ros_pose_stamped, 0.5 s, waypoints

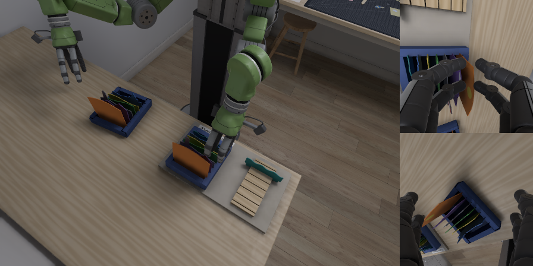R 487 -257 979, 31 35 -89, -56 -68 -47, 126, tips 19 -74 147, 18 74 147, -18 74 147, -18 -74 147. L 483 307 995, 34 2 -94, 94 5 34, 11, tips 18 19 146, 18 -8 147, -18 -8 146, -18 19 146. Base. Camera 811 417 1574, -50 -26 -82, -54 84 6
right_pose: {position: {x: 0.4871, y: -0.2567, z: 0.9789}, orientation: {x: -0.913, y: 0.330, z: -0.089, w: 0.223}}
right_gripper: {position: 0.1261}
right_thumb: {thumb_x: 0.0189, thumb_y: -0.0742, thumb_z: 0.1471}
right_index: {index_x: 0.0184, index_y: 0.0736, index_z: 0.1469}
right_middle: {middle_x: -0.0184, middle_y: 0.0744, middle_z: 0.1469}
right_ring: {ring_x: -0.0184, ring_y: -0.0740, ring_z: 0.1466}
left_pose: {position: {x: 0.4826, y: 0.3075, z: 0.9948}, orientation: {x: 0.676, y: 0.716, z: 0.125, w: 0.119}}
left_gripper: {position: 0.0115}
left_thumb: {thumb_x: 0.0184, thumb_y: 0.0193, thumb_z: 0.1464}
left_index: {index_x: 0.0184, index_y: -0.0082, index_z: 0.1467}
left_middle: {middle_x: -0.0184, middle_y: -0.0078, middle_z: 0.1462}
left_ring: {ring_x: -0.0184, ring_y: 0.0192, ring_z: 0.1463}
base: {forward: 0.0000, left: 0.0000, turn_left: 0.000}

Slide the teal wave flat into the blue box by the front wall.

right_pose: {position: {x: 0.4870, y: -0.2563, z: 0.9790}, orientation: {x: -0.913, y: 0.330, z: -0.089, w: 0.222}}
right_thumb: {thumb_x: 0.0188, thumb_y: -0.0741, thumb_z: 0.1472}
right_index: {index_x: 0.0184, index_y: 0.0736, index_z: 0.1471}
right_middle: {middle_x: -0.0184, middle_y: 0.0743, middle_z: 0.1469}
right_ring: {ring_x: -0.0184, ring_y: -0.0746, ring_z: 0.1469}
left_pose: {position: {x: 0.4208, y: 0.3918, z: 0.9509}, orientation: {x: 0.688, y: 0.706, z: 0.120, w: 0.115}}
left_gripper: {position: 0.0113}
left_index: {index_x: 0.0184, index_y: -0.0076, index_z: 0.1460}
left_middle: {middle_x: -0.0184, middle_y: -0.0084, middle_z: 0.1460}
left_ring: {ring_x: -0.0184, ring_y: 0.0191, ring_z: 0.1464}
base: {forward: -0.0001, left: 0.0000, turn_left: 0.000}
